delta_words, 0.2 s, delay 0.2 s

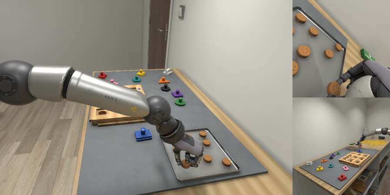R 128 399 345, 0 100 0, 99 0 -12, 12, tips 13 21 104, 13 55 105, 5 37 59, -8 34 53. Base. Camera 1250, 2 48 88, 100 -3 0

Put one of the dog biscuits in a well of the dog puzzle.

R left 64 up 15 away 44 ccw 10 close 12t501508498i501492498m500500497r500500498
